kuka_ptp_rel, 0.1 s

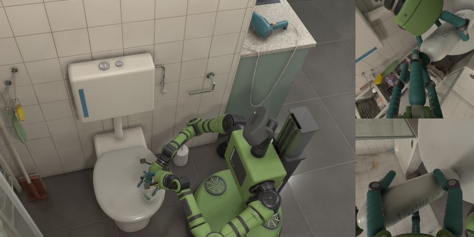R joints 23 36 -31 117 -139 53 66, 550 -89 119, 68 54 -50, -3 -66 -75, 88. L joints 81 25 -76 107 -122 57 125, 533 -95 247, 48 -62 -62, -38 49 -79, 37. Torso joints 353. Camera 729 710 1846, -21 -55 -80, -96 27 7

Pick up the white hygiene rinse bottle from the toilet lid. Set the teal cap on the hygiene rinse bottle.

R: GRIP(66.9)
L: PTP_REL {A1 -0.05, A2 0.00, A3 -0.02, A4 -0.05, A5 0.01, A6 -0.08, A7 -0.08}
L: GRIP(57.7)
